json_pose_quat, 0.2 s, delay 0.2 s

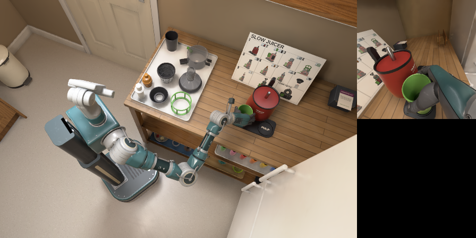R 701 -329 901, 67 32 -67, 43 -90 0, 84, tips 15 -1 126, 22 99 126, 4 96 127, -13 94 122, -28 95 107. Base. Camera 67 -555 2151, 24 31 -92, 79 -62 0
{"arm": {"position": [0.701, -0.329, 0.901], "rotation": [0.091, -0.891, -0.201, -0.398], "gripper": 0.084, "thumb": [0.015, -0.001, 0.126], "index": [0.022, 0.099, 0.126], "middle": [0.004, 0.096, 0.127], "ring": [-0.013, 0.094, 0.122], "little": [-0.028, 0.095, 0.107]}, "base": [0.000, 0.000, 0.000]}

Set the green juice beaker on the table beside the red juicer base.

{"arm": {"position": [0.702, -0.329, 0.900], "gripper": 0.074, "thumb": [0.014, -0.001, 0.126], "index": [0.021, 0.100, 0.126], "middle": [0.004, 0.099, 0.127], "ring": [-0.013, 0.097, 0.122], "little": [-0.028, 0.099, 0.105]}}
